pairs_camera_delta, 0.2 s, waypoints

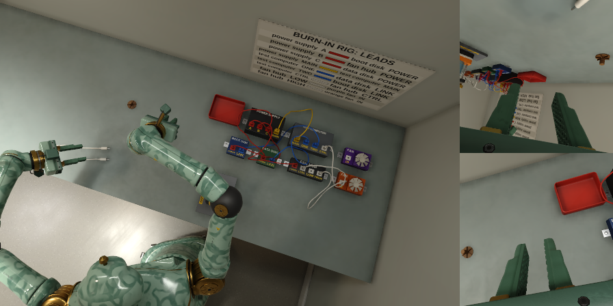R -205 -113 1035, 18 -38 91, 94 33 -5, 20. L -547 0 1099, 76 -17 63, -36 -92 18, 40. Base. Camera 1272, 1 -19 -98

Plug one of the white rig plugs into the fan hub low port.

R: position x=+0 y=+0 z=+1 rotation rx=-0.1 ry=+0.0 rz=-0.1 | L: position x=-51 y=-14 z=+84 rotation rx=+0.2 ry=-0.3 rz=+0.4 | base forward=+0 left=+0 turn_left=+0.0
